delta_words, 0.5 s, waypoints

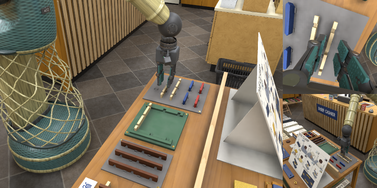R 107 518 822, 1 100 0, -92 1 39, 28. Camera 575, 1 58 81, 100 -2 0

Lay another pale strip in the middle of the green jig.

R right 15 down 2 away 31 tipaway 0
